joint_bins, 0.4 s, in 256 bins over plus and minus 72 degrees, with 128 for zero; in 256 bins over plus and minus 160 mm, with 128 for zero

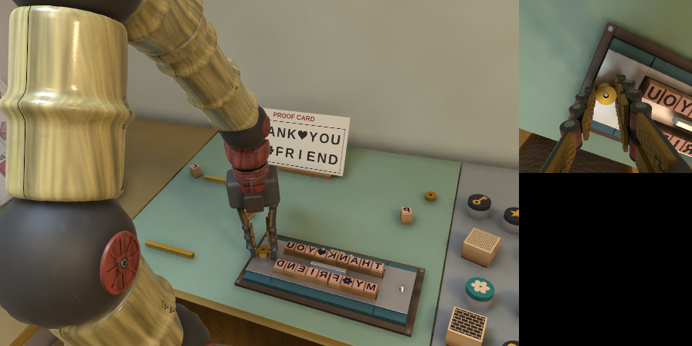R joints 11 -12 34 121 0 37 161, 385 -71 45, 0 0 -100, 12 -99 0, 23. Torso joints 135. Base. Camera -248 -199 675, 81 14 -57, 10 -99 -11

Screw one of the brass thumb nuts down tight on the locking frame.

128 128 128 128 128 128 131 64 128 128 128 128
